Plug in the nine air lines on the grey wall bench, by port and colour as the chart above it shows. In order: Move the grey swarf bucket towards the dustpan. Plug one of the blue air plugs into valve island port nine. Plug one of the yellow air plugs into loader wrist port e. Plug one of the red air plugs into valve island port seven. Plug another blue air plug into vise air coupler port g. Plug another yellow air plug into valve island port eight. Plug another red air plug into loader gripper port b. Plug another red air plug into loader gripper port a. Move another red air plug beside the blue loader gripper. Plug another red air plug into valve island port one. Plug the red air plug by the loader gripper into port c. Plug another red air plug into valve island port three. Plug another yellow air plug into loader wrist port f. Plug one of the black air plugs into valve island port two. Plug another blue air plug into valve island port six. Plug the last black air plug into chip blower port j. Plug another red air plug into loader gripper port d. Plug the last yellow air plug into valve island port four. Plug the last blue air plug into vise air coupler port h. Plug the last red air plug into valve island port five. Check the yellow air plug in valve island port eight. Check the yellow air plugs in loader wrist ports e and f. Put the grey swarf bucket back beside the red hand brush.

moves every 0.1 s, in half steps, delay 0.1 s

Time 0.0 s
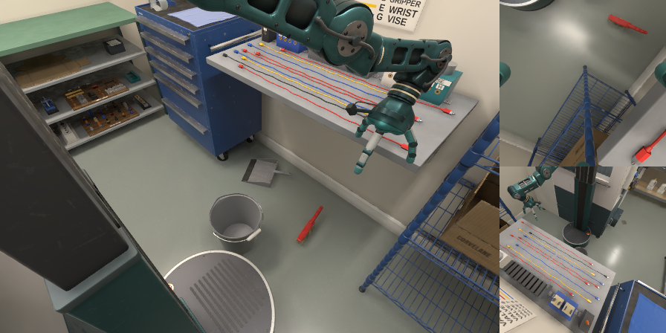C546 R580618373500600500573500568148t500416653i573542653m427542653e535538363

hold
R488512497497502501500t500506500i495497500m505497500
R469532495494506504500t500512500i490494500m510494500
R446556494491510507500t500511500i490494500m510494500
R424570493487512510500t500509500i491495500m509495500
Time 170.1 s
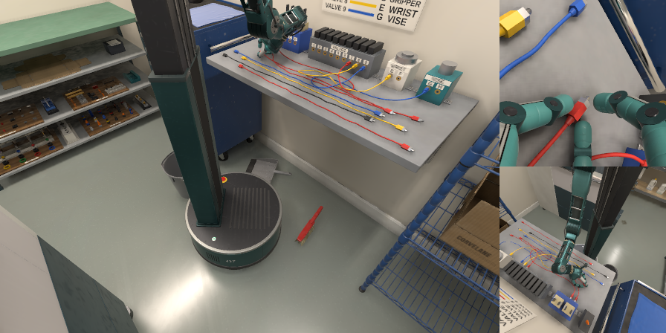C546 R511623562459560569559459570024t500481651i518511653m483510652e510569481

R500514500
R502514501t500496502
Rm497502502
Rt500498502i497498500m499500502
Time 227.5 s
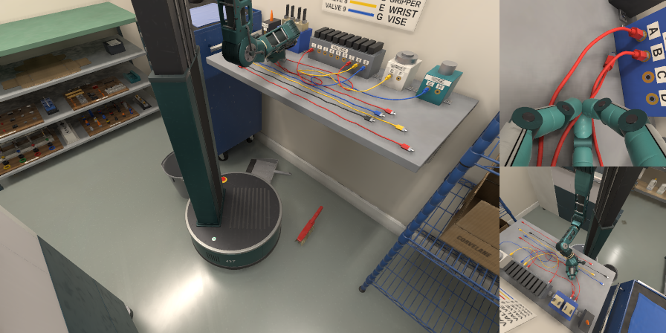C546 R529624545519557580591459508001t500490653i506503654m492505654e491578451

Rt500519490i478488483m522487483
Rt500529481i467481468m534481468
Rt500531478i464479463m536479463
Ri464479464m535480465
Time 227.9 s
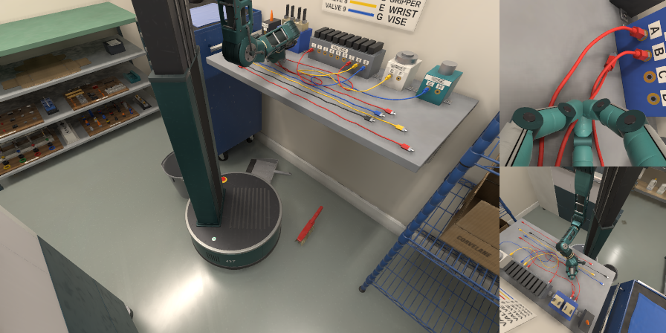C546 R529625545519558580591459508000t500493652i505503653m494503653e491578451

Rt500525483i469482472m530482473
Rt500519489i476486481m524486482
Rt500515492i481489486m519489487
R501498498
R503486488503500499500
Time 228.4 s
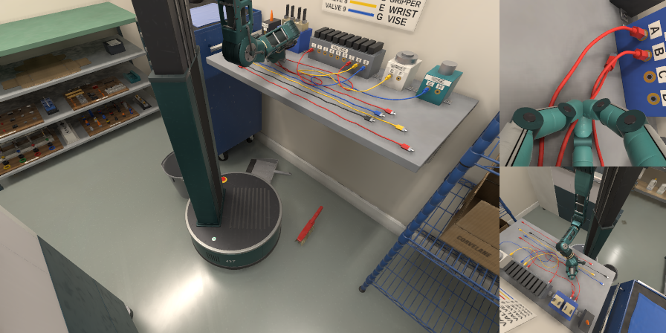C546 R529625545519558579591459508000t500493652i505503653m494503653e491578451

R505474478
R505468474505500498500
R505466474505500498500
R501462478507498499500
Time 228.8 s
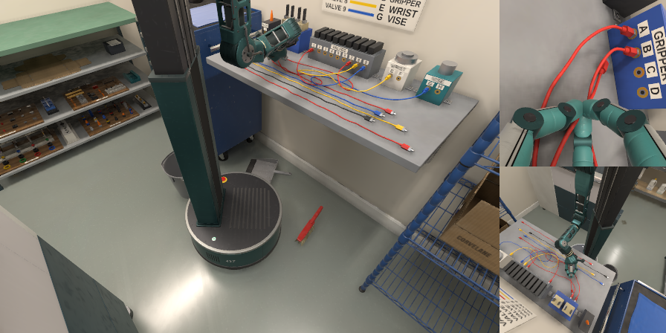C546 R530620541519556581591459507000t500493652i505503653m494504653e489578449

R495456482507496499500
R487454490507492499500
R481450498507490499500
R477450503507490499500
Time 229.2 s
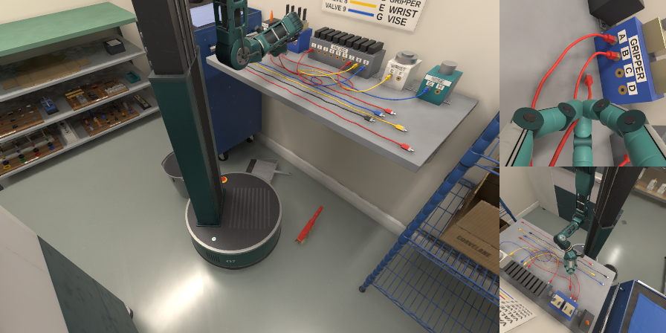C546 R529611538517552584590457508000t500493653i505503653m494504653e486578446

R472448505507488499500
R472448505507488499500
R473448506507488499500
R473452506506488501500
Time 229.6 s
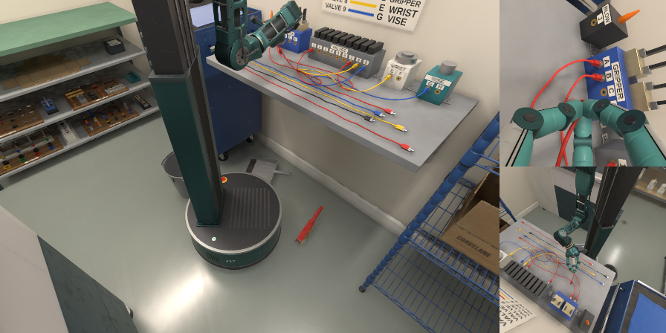C546 R523601538511548587589456513000t500493653i505503653m494504653e486578446

R478460506506490501500
R485476504504494500500
R495490502
hold
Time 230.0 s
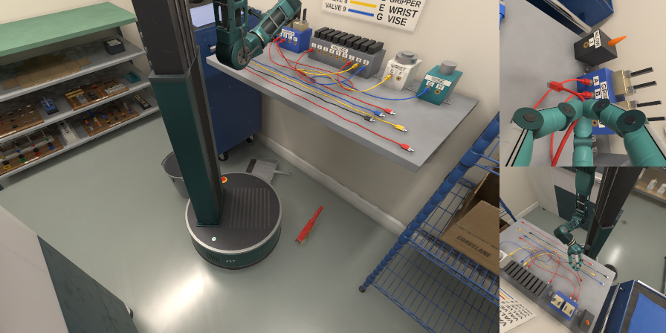C546 R519593539505544589588455517000t500493653i505503653m494504653e486578446

hold
hold
hold
hold
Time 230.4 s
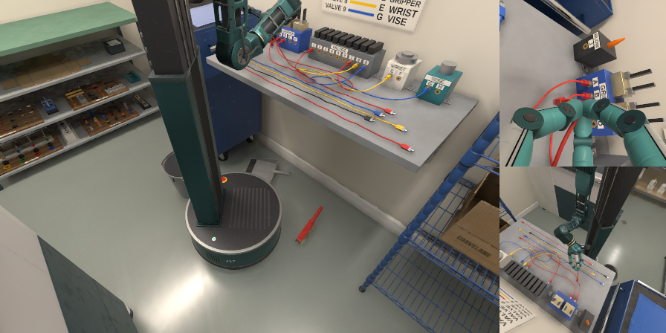C546 R519592539505544590588455517000t500493653i505503653m494504653e486578446

hold
hold
hold
hold
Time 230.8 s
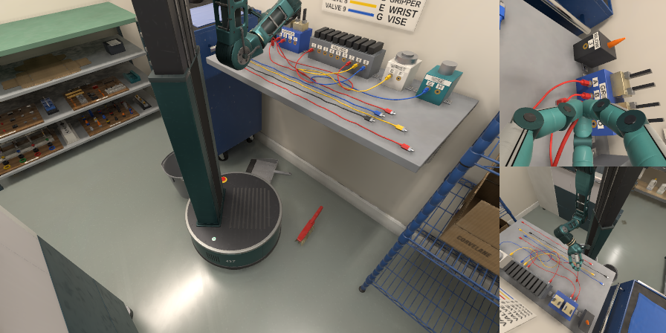C546 R519592540505544590588455517000t500493653i505503653m494504653e486578447

hold
hold
R487498520500490500500
R474498541502478501500
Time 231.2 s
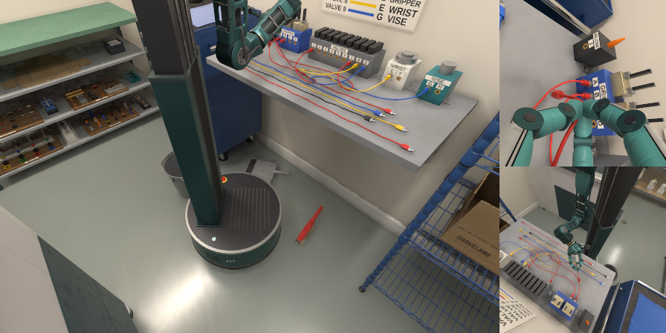C546 R519592540505544590588455517000t500493653i505503653m494504653e487578447

R466496553503470499500
R465498555504470500500
R465498557504470502500
R465504555502470501500
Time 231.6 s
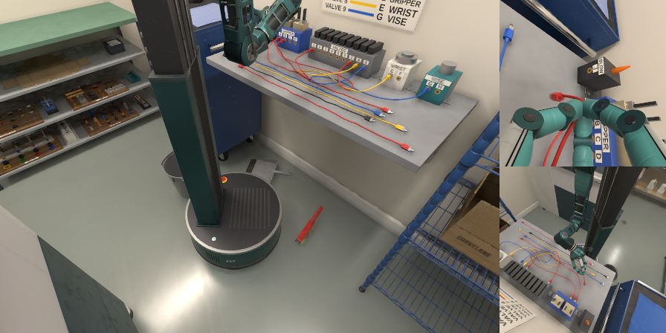C546 R511592551487542590583455533000t500493653i505503653m494504653e494578456

R466512553502470501500t500518489i477487482m522487483
R468520554502470501500t500517490i478487483m521488484
R473528552500472500500t500515492i481489486m519489487
R477536549500474500500t500518489i477487482m522487483
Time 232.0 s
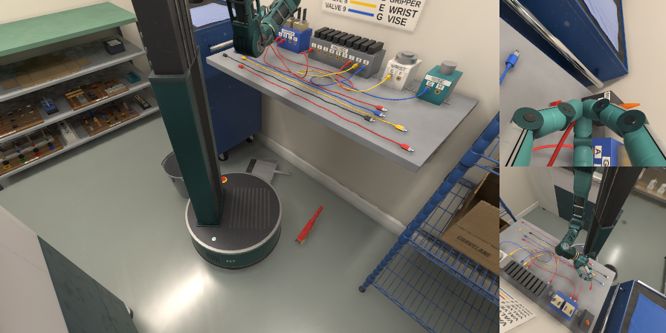C546 R504594560470541586575455547000t500493653i505503653m494504653e499576465

R483542539498476499500t500521487i474485479m526485480
R490546528496480498500t500519489i478487483m523487483
R503546508494486498500t500521487i475485479m526485479
R514544488493490497500t500524484i471484475m529483475
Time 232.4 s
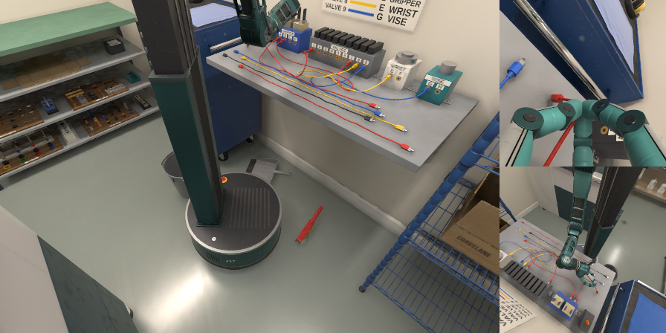C546 R500604569455542579565455561000t500492653i504503653m493504653e505572477

R520542478493494495500t500523485i472484477m528484477
R521540476493496495500t500517490i479488485m521488485
R519538476493496495500t500516492i481489487m519489487
R522536475493496495500t500516491
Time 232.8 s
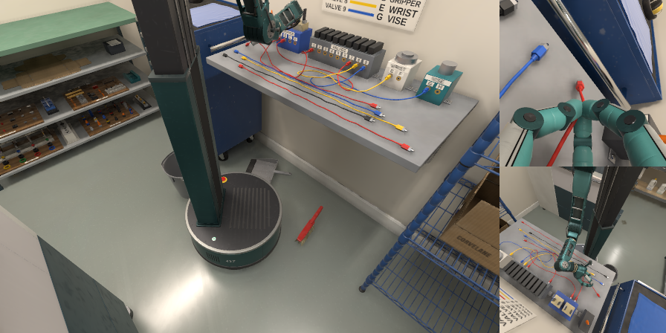C546 R503612565453546575561456565000t500492653i504503653m493504653e507572478

R523534473493498497500
R522530475493500497500
R522528475493500495500
R520526474493498495500
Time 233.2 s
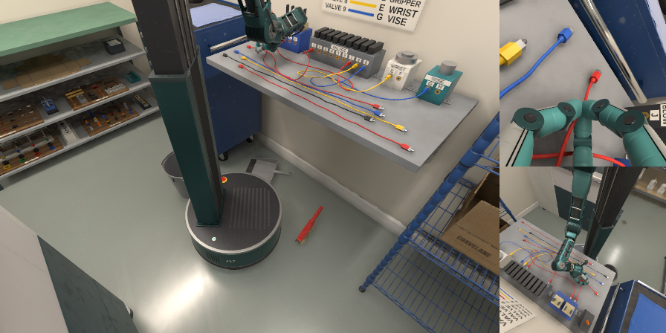C546 R509619559453551572559458569000t500492653i504503653m493504653e509572477

R512516483
R505506493
hold
R500500500
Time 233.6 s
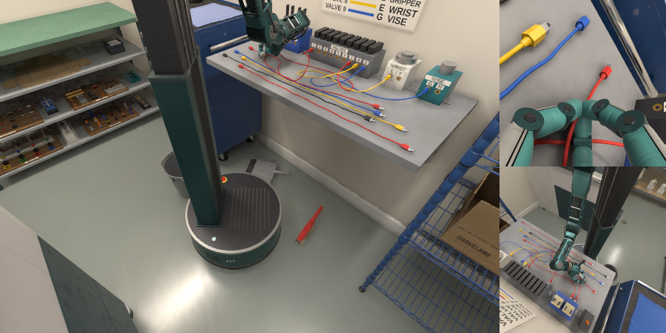C546 R511622556453553570557458570000t500492653i504503653m493504653e509571476

Rt500516491i482490487
R500498500t500509494i489494491m513493491
R500496500t500496498i503502497m499500497
R500492500t500488499i513507499m490506499
R500488500t500486500i515509500m488507500
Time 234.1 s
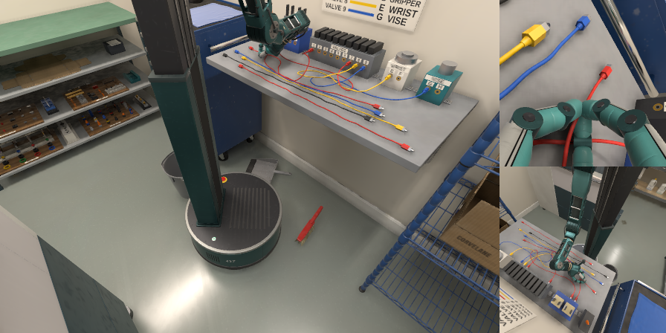C546 R511622556453554570557458570000t500492652i505503652m493504652e509572476

R496476505t500487501i512507502m488507501
R492466514498502499500t500495501m494503501
R478472536495504496500t500500501m499501501
R466484559492504494500t500502500m501499500
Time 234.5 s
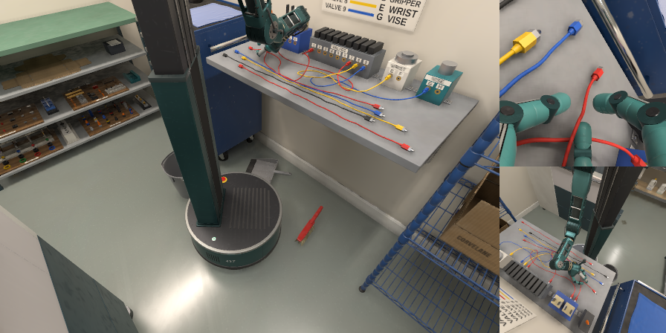C546 R510618557454554570558458570028t500477652i518511652m480511652e508572476

R461494564492504494500
R470498550493504497500
R484500528494504498500
hold
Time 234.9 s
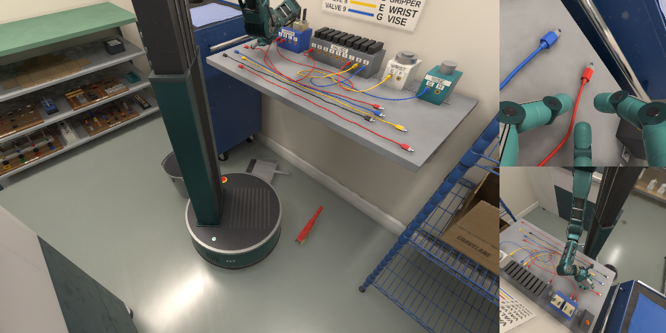C546 R503616569458560568558460571026t500479652i519511652m481511653e507569484

hold
hold
hold
hold
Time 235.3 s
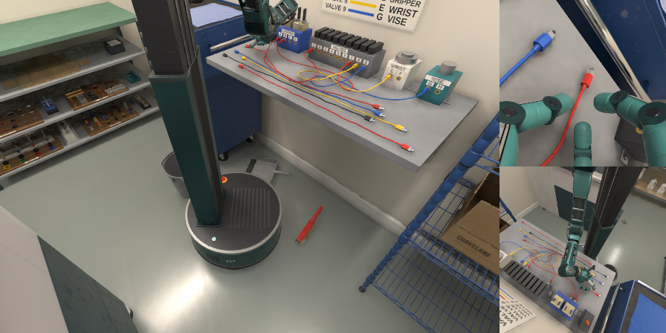C546 R503616570459561568559461571026t500479652i519511652m481511652e507569485

R495502517500488500500
R489500535500478500500
R488498543500474500500
R489500536500476500500
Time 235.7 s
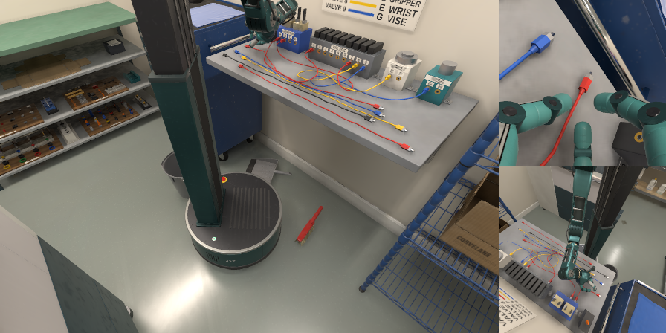C546 R502616573454561565553460575026t500479652i519511652m481511652e509565490

R493500521500484500500
R497498507
hold
hold
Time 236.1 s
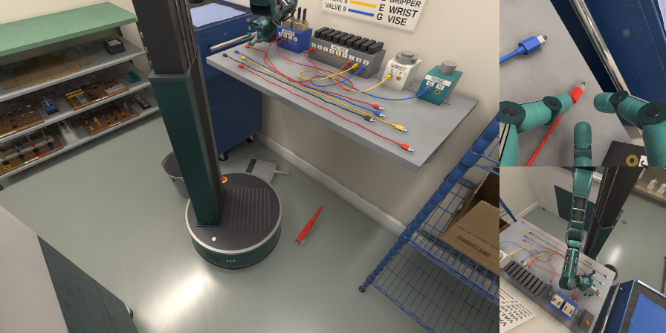C546 R500616578446560559544461580026t500479652i519511652m481511652e512558500

hold
R500500500e498510495
Re496522494
Re497532492
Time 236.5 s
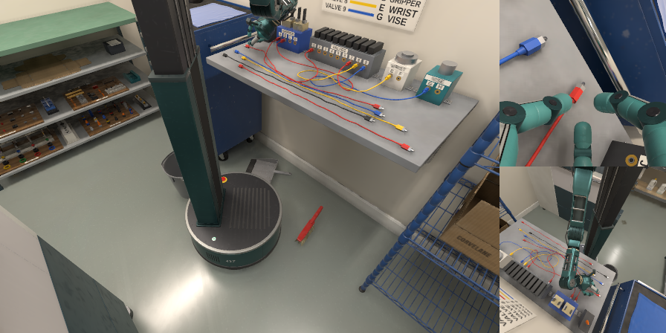C546 R500616578447560559544460580026t500479652i519511652m481511652e512559499

Re496534494
Re498532495
Re497526497
hold
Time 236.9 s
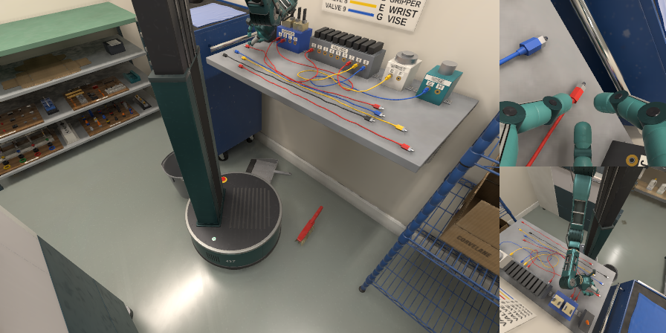C546 R500616578447561559544461580026t500479652i519511652m481511652e511567498

hold
hold
hold
R487512514
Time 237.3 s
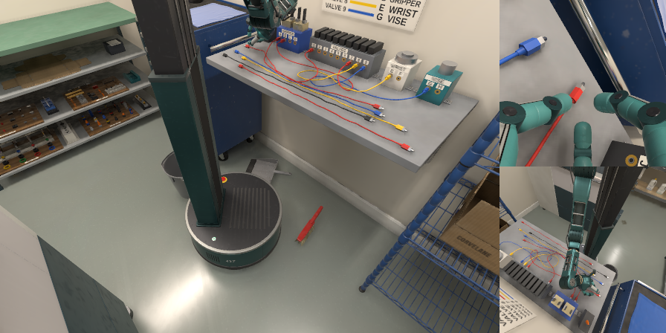C546 R500616578447561559544461580026t500479652i519511652m481511652e511567498

R477526527
R475534533
R479536528
R486532518
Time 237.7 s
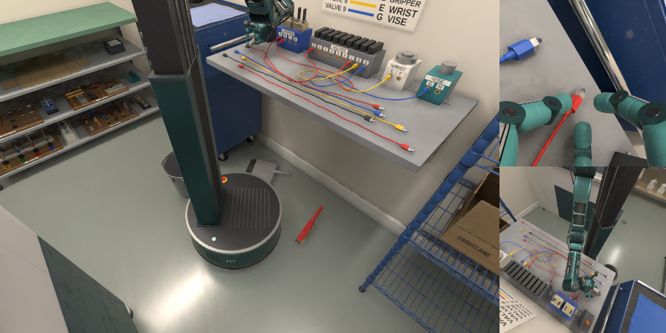C546 R496620582447560559544461580026t500479652i519511652m481511652e511564503

R496526505
R501518498
hold
R502514496t500496502m498501501
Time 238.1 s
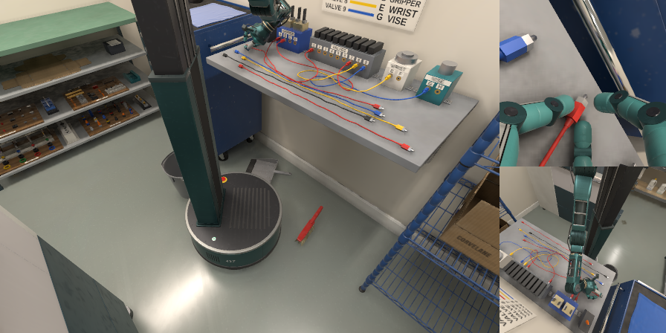C546 R494624585446559560544460580023t500482651i519511652m483510651e511560507

R502514496496502498500m497502502
Rt500495502
Rt500494503m496502502
Rt500498502i498499500m500500501
